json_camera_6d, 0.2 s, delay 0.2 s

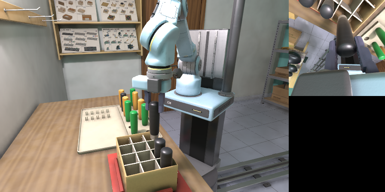R 43 34 517, 2 94 34, -88 -15 46, 30. Camera 427, -2 -94 -33
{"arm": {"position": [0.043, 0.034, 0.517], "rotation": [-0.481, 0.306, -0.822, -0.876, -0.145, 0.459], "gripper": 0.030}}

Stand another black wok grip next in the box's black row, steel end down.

{"arm": {"position": [0.043, 0.039, 0.517], "rotation": [-0.482, 0.302, -0.823, -0.876, -0.144, 0.461], "gripper": 0.024}}
